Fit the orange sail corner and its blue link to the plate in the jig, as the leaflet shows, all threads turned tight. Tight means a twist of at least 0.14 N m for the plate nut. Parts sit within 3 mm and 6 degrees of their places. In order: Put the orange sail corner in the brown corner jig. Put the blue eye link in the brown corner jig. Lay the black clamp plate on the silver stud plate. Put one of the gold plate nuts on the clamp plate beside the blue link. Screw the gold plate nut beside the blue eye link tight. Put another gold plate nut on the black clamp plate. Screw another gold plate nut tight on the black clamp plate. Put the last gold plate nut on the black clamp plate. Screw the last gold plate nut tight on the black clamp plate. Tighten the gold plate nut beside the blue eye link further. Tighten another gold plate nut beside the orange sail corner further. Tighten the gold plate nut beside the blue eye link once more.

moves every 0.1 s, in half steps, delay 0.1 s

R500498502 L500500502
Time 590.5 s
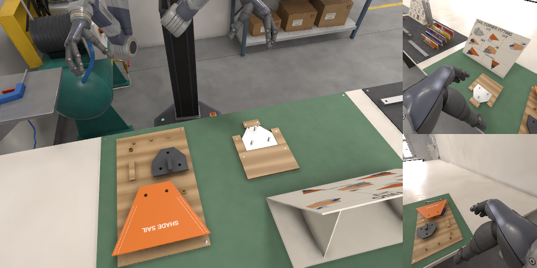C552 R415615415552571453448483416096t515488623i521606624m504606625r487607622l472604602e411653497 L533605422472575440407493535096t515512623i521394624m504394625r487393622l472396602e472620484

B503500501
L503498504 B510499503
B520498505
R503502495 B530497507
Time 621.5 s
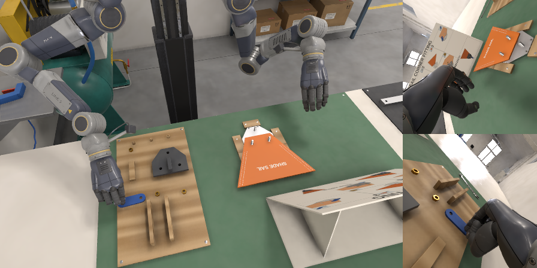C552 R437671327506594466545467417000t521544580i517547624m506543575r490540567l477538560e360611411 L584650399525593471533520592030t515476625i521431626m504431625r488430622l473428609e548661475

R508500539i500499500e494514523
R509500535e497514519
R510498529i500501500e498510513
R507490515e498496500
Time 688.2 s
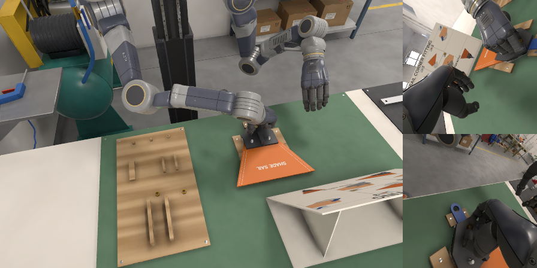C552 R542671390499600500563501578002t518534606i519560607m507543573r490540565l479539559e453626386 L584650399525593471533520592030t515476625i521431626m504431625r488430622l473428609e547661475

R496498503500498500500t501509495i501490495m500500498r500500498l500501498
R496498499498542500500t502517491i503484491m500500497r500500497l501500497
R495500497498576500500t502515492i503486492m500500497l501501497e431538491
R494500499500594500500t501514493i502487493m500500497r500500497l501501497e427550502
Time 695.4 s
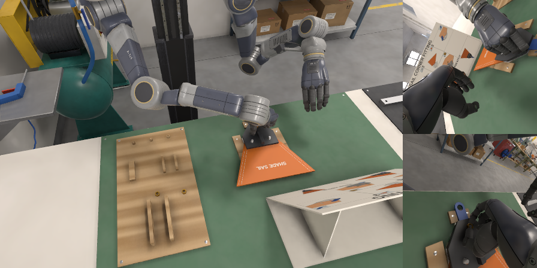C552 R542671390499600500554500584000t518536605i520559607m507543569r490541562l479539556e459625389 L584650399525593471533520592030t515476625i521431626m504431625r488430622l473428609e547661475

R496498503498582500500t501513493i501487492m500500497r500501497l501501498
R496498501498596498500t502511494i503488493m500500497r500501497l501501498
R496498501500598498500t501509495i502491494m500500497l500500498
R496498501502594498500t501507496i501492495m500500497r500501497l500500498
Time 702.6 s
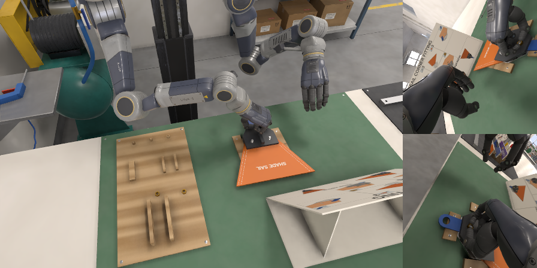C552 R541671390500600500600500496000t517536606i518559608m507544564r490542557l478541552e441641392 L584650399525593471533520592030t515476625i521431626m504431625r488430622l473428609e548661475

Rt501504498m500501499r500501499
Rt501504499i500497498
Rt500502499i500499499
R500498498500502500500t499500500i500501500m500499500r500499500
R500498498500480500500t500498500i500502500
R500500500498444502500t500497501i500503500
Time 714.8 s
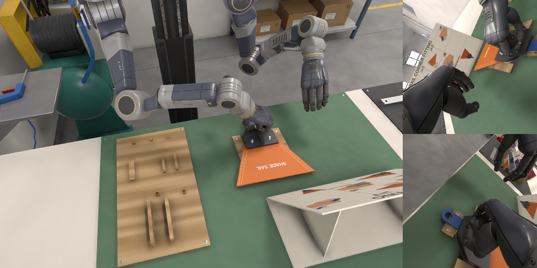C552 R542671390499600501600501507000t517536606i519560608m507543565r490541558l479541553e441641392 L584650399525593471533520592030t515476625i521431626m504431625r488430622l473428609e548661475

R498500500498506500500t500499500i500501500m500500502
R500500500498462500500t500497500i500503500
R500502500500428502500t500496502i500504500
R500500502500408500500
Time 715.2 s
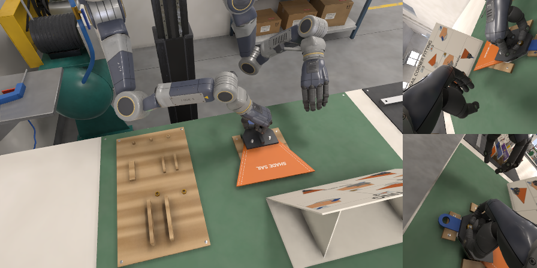C552 R542671390499600500599501515003t517534606i518561608m507543566r490540559l478541554e443638390 L584650399525593471533520592030t515476625i521431626m504431625r488430622l473428609e548661475

R499498504500402500500t501500500i500495500m500500508r500500507l501498506
R499500504500406500500t500501499i500495500
R501500504502418498500i500495500
R498498502502448498500t500506497i501497498m500501501l500500501
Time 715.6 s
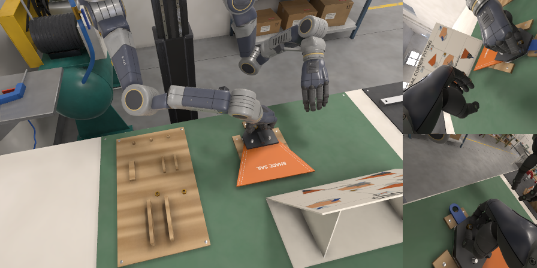C552 R542671390499600500571501570003t518533607i518560608m507543572r490540564l479539558e453630388 L584650399525593471533520592030t515476625i521431626m504431625r488430622l473428609e548661475

R496498501500488500500t501514493i502490493m500500497r500501498l500500498
R496498501498534500500t503521488i504484488r500500497
R496500499498570500500m500500497l501500497
R494500499500592500500t502516491i503486491m500500497r500500497e427552502
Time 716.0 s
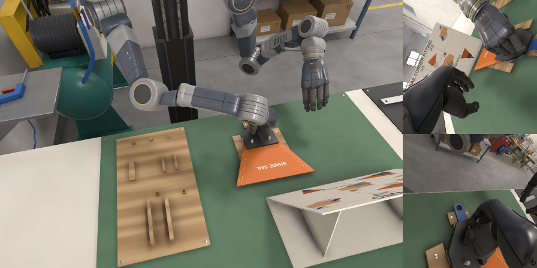C552 R542671390499600500568501573001t517535606i518559607m507543571r490540564l479539558e452631388 L584650399525593471533520592030t515476625i521431626m504431625r488430622l473428609e547661475

R494500501500600500500t502516491m500500497r500500497l501501497
R496500501500596498500t503517490i504484490m500500497
R496500501500586498500t503514492i502487492l500500499
R498500500500554500500t502505498i501495498m500500501r500500501l500499501
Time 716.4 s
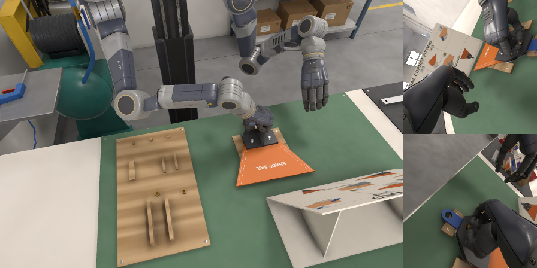C552 R542671390500600500598500518001t515535606i518560608m507543568r491540561l479540555e442638390 L584650399525593471533520592030t515476625i521431626m504431625r488430622l473428609e548661475

Rt501499500i500501500
Rt502497500i500503500
Rt502496500i500505500
Rt501495501i500505500
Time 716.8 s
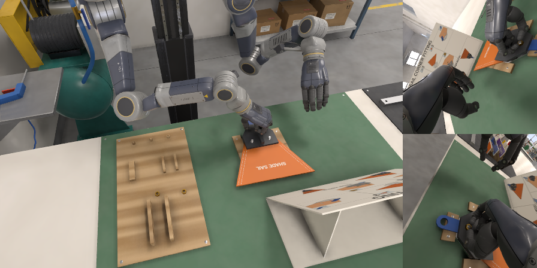C552 R542671390500600501600500495003t516534606i518561607m507543569r491540562l479539556e441641392 L584650399525593471533520592030t515476625i521431626m504431625r488430622l473428609e548661475

hold
Rt500498499m500500501r500500501l500500501
Rt500499499i499501500m500500503r500500502l500500502
Rm500500504
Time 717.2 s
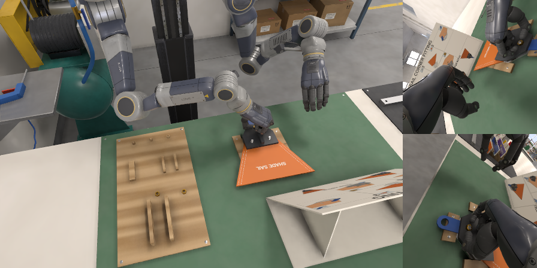C552 R542671390500600500600500495009t517530606i518565608m507543569r491540562l479539556e441641392 L584650399525593471533520592030t515476625i521431626m504431625r488430622l473428609e548661475

Rt501499500r499500502l500500502
Rm499500502r499500502
Rl500500502
Rm500500501r500500502
hold
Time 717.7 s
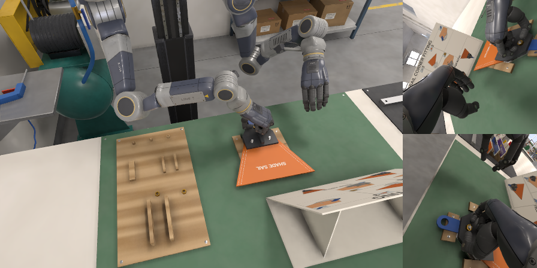C552 R542671390499600500600501495010t518529606i517565608m506543573r490540565l479539559e441641392 L584650399525593471533520592030t515476625i521431626m504431625r488430622l473428609e548661475

R496500503
hold
R498500502
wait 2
R498474502
R496448503
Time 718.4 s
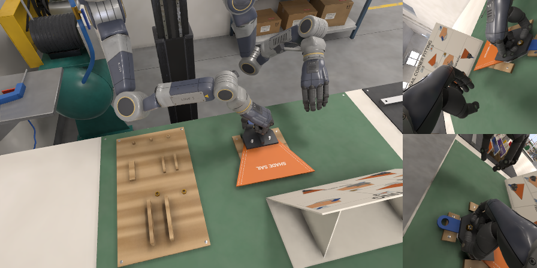C552 R542671390499600500600501495010t518529606i517565607m507543574r490540566l479539560e441641392 L584650399525593471533520592030t515476625i521431626m504431625r488430622l473428609e548661475

R494432499500504498500
R487428494497512496500t500499500i500501500
R464444480493534493500e478496492
R443464466491556487500
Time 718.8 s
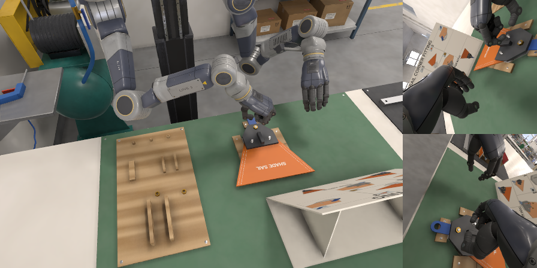C552 R540656389502600498599498487011t518528606i517566608m507543574r490540566l479539560e442637389 L584650399525593471533520592030t515476625i521431626m504431625r488430622l473428609e548661475

R431480458491568483500
R429490457490572481500
R429496457492574479500
R429498457495574476500
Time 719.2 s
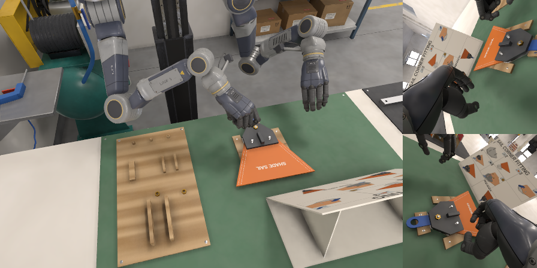C552 R524652377513598487574481435012t518528606i517566608m507543574r490540566l479539560e430647397 L584650399525593471533520592030t515476625i521431626m504431625r488430622l473428609e547661475

R428498455497572476500e474536544
R428498453502572477500
R425498451506574480500
R426500453511574482500
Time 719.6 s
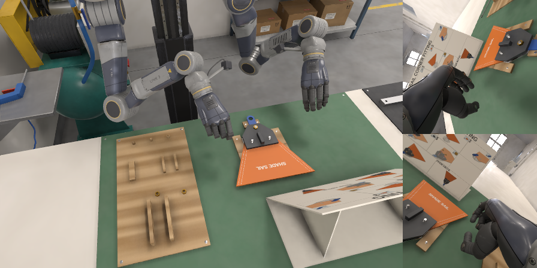C552 R509651366521595479524474406012t518528606i517566608m507543574r490540566l479539560e426654406 L584650399525593471533520592030t515476625i521431626m504431625r488430622l473428609e548661475

R428502453513574483500
R427502451516574487500
R429502450518574488500e522482475
R434502452521570492500
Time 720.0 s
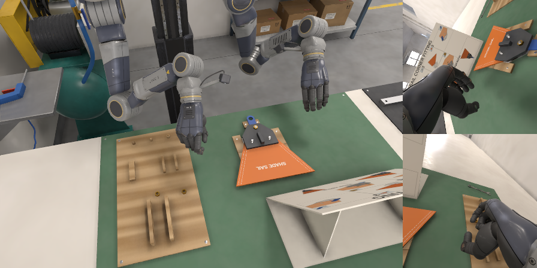C552 R493651355521595479467486407012t518528606i517566608m507543574r490540566l479539560e430653405 L584650399525593471533520592030t515476625i521431626m504431625r488430622l473428609e548661475

R449502465518554497500
R465500478512536500500
R474498483508528500500e542504518
R474500483508526500500e566514544
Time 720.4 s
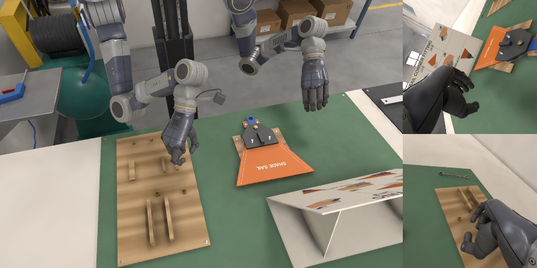C552 R484651348517597483438497421012t518528606i517566608m507543574r490540566l479539560e436651403 L584650399525593471533520592030t515476625i521431626m504431625r488430622l473428609e547661475

R473504485510526500500e567510544
R467502478511532502500e571498533
R460502471511540504500e578482524
R456504470513546504500e576470512
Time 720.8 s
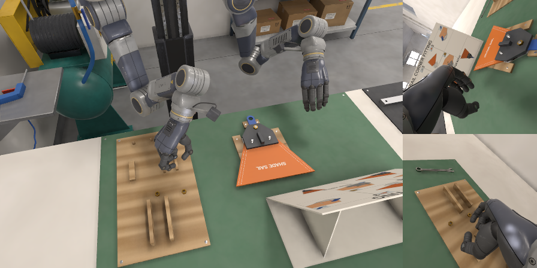C552 R477652343512599488421502439012t518528606i517566608m507543574r490540566l479539560e452650411 L584650399525593471533520592030t515476625i521431626m504431625r488430622l473428609e548661475

R449506467515552505500e573456496
R439510459518564509500e569440477
R443524460514562510500e553438469
R456542470510548508500e532454478
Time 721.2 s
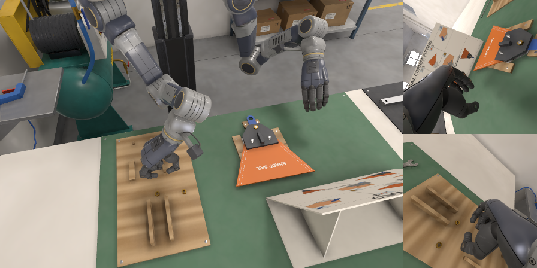C552 R466656335503600497402502479012t518528606i517566608m507543574r490540566l479539560e466639408 L584650399525593471533520592030t515476625i521431626m504431625r488430622l473428609e547661475

R470552481505530505500e519474490
R484550493e513492504
R494534499500504500500e508500509
R496514503e503500504
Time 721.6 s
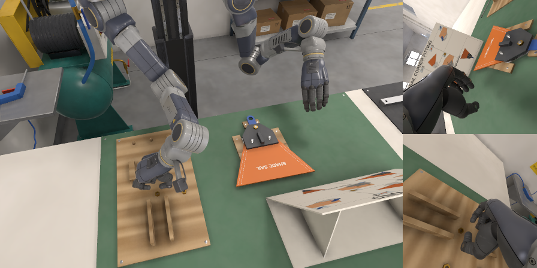C552 R462665332500600500400500492012t518528606i517566608m507543574r490540566l479539560e469636407 L584650399525593471533520592030t515476625i521431626m504431625r488430622l473428609e547661475

hold
R498500500
R498500500
hold
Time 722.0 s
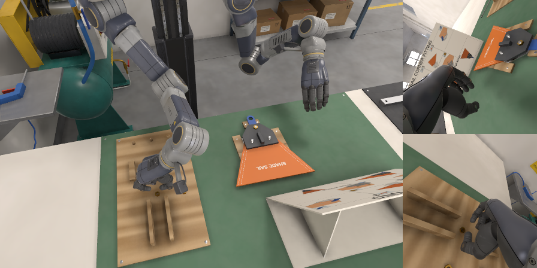C552 R462666332500600500400500493012t518528606i517566608m507543574r490540566l479539560e470636408 L584650399525593471533520592030t515476625i521431626m504431625r488430622l473428609e547661475

hold
R496512503498502500500
R494524503498506500500
R494528503
R496526501500502500500
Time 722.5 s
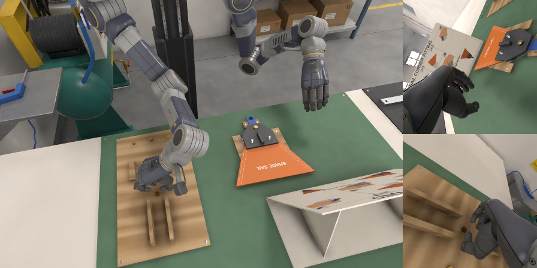C552 R462669332500600499400500495012t518528606i517566608m507543574r490540566l479539560e469637408 L584650399525593471533520592030t515476625i521431626m504431625r488430622l473428609e547661475

R496526503
R496522503
R498512502
hold
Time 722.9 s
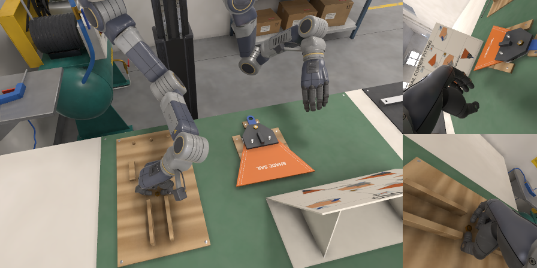C552 R462675332500600500400500496012t518528606i517566607m507543574r490540566l479539560e468638409 L584650399525593471533520592030t515476625i521431626m504431625r488430622l473428609e547661475

Ri500500501
Rt500504501i500497501
Ri500496501
Ri500496501
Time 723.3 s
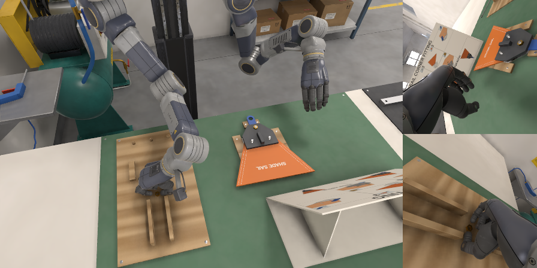C552 R462675332500600499400500496008t518530606i518564607m507543574r490540566l479539560e468638409 L584650399525593471533520592030t515476625i521431626m504431625r488430622l473428609e547661475

Rt500503500i501495501
R498504500
Ri501495500
Rt500502500i500495500
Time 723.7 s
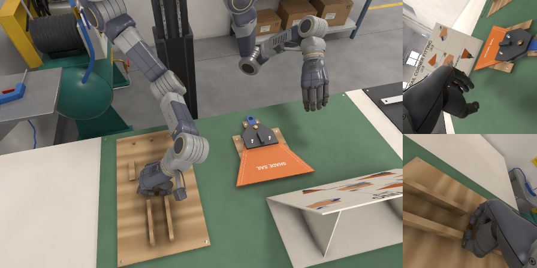C552 R461675332500600499400500496003t517533606i519560608m507543574r490540566l479539560e468638408 L584650399525593471533520592030t515476625i521431626m504431625r488430622l473428609e547661475

Rt500501500i500498500
Rt501506497i501494497m500500499r500500499l500501499
Rt502514492i503487492m500500497r500500497l501500497
Rt503520487i504482487
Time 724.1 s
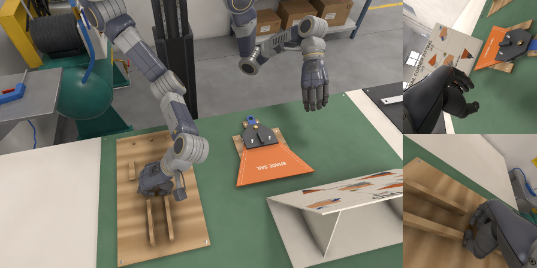C552 R462675332500600499400500496002t518534606i519558607m507543573r490540566l478539559e468638408 L584650399525593471533520592030t515476625i521431626m504431625r488430622l473428609e547661475

Rt502519488m500500497r500500497l501501497
Rt502520487i504480487m500500497r500500497l501501497
Rm500500497
Rm500500497r500500497l500500498
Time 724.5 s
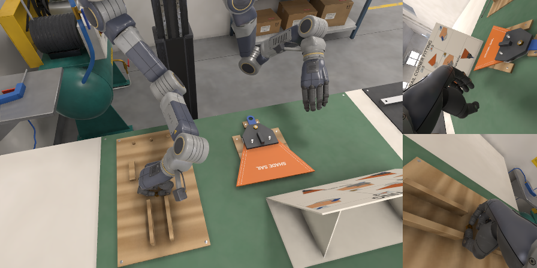C552 R462675332500600499400500496001t518535606i519558607m507543569r490540561l479540555e468638408 L584650399525593471533520592030t515476625i521431626m504431625r488430622l473428609e548661475

R500502502m500500497r500500497l500500498
R500494502
R498484500m500500497r500501497l500501498
R498468500
